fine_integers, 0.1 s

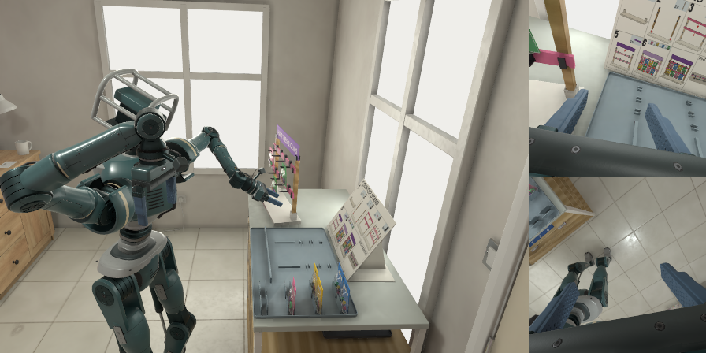R 333 -338 509, 1 0 -100, 0 -100 0, 110. L 407 457 187, 77 40 -49, 45 -89 -1, 78. Base. Camera 815 -1016 933, -28 88 -38, 95 32 3
33286,-33751,50929,31389,23,116,11000,40734,45687,18660,-24527,-5848,-14306,7756,0,0,0

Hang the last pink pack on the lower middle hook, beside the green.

33294,-33759,50920,31391,22,109,11000,42970,40771,17668,-24666,-5796,-14272,7757,8,-1,-1
